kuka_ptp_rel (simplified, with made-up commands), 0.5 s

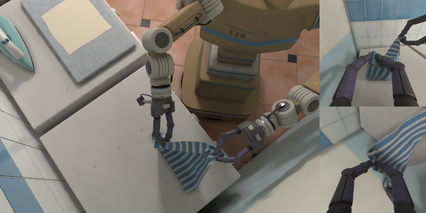R joints 153 -14 128 74 62 6 56, 630 -295 1103, 81 17 -56, -57 46 -68, 1, tips 0 -8 145, 0 10 145. L joints 126 -2 -116 56 -5 5 -141, 649 -123 1099, 63 -76 -17, -77 -64 0, 1, tips 0 11 146, 0 -7 148. Torso joints 298. Camera 770 -275 1993, -27 -5 -96, -14 99 -2

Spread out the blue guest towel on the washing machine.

R: PTP_REL {A1 -12.12, A2 -0.21, A3 0.11, A4 -18.96, A5 -21.57, A6 -8.80, A7 4.74}
R: GRIP(0.0)
L: PTP_REL {A1 -1.03, A2 -3.10, A3 0.94, A4 -8.36, A5 2.42, A6 -4.11, A7 -0.53}
L: GRIP(0.0)
